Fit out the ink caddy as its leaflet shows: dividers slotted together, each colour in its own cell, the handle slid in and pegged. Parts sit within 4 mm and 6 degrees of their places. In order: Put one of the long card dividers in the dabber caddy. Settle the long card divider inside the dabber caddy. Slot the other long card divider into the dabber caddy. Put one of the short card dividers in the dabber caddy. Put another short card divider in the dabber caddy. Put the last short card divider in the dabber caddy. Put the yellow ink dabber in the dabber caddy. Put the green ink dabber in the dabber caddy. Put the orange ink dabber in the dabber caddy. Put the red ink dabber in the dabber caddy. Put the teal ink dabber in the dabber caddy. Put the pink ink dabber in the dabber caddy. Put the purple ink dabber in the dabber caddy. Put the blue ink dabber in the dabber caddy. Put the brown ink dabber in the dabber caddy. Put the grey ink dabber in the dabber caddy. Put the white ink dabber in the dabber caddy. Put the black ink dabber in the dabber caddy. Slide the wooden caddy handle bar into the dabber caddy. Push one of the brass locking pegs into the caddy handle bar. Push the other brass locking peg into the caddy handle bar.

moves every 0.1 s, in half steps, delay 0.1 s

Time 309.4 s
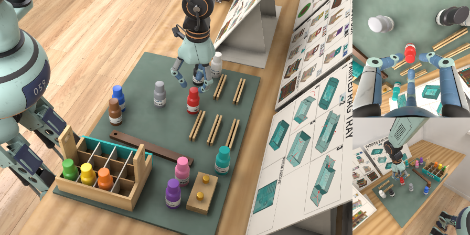C545 R515676457500600500599500512038t500473646i523514646m477513646e449558469

R500500497t500499501i501501501m499501501
Rt500502499i496498499m504498499
Rt500499501i501501501m499501501
Rt500500501
Ri502501501
Rm499500500
hold
R500502500
R499514501
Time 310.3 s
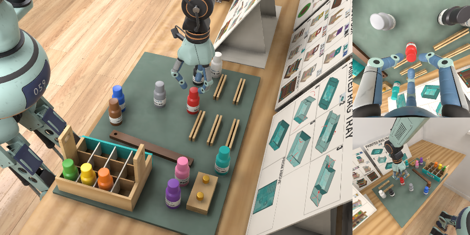C545 R515676456500600500599500513038t500473647i523514647m477513647e449558469

R499526501t500502500i499499500m501500500
R500528500t500506498i495497498m505497498
R500524500t500506500i496497500m504498500
R500514500t500506500i496498500m504498500
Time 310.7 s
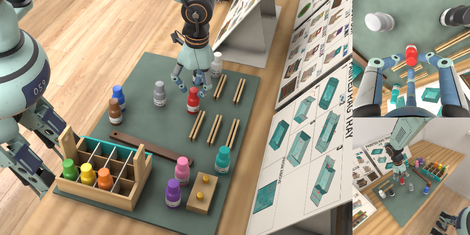C545 R515681456500600500599500513032t500476646i521512646m479512646e452561469

R500506500i497498501m503499501
R500502500t500503500i496498500m504498500
Rt500503499i497498499m503498499
Rt500508497i491495496m509495496
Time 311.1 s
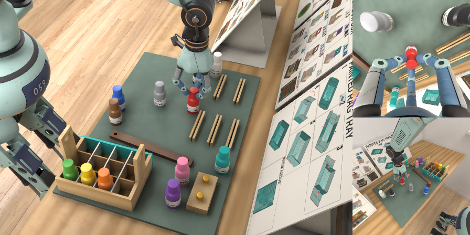C545 R515682456500600500599500513024t500481647i518510647m482510647e452561469

Rt500512494i486492492m514492492
R500498500m513492493
R500484500t500510496i488493494m512493494
R500466500t500510495i487492493
